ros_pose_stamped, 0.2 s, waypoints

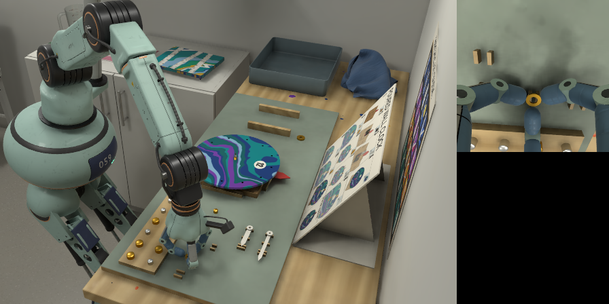R 487 -318 21, 1 0 -100, -40 -91 0, 18, tips 0 -16 133, 15 9 133, -15 8 133. Base. Camera 820 -978 836, -28 77 -58, 93 36 2
pose: {position: {x: 0.4872, y: -0.3176, z: 0.0214}, orientation: {x: 0.978, y: -0.206, z: 0.005, w: 0.001}}
gripper: {position: 0.0184}
thumb: {thumb_x: 0.0000, thumb_y: -0.0164, thumb_z: 0.1326}
index: {index_x: 0.0154, index_y: 0.0090, index_z: 0.1326}
middle: {middle_x: -0.0153, middle_y: 0.0084, middle_z: 0.1328}
base: {forward: 0.0000, left: 0.0000, turn_left: 0.000}

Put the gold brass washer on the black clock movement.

pose: {position: {x: 0.4871, y: -0.3176, z: 0.0215}, orientation: {x: 0.978, y: -0.206, z: 0.005, w: 0.001}}
gripper: {position: 0.0106}
thumb: {thumb_x: 0.0000, thumb_y: -0.0126, thumb_z: 0.1326}
index: {index_x: 0.0115, index_y: 0.0060, index_z: 0.1326}
middle: {middle_x: -0.0103, middle_y: 0.0064, middle_z: 0.1329}
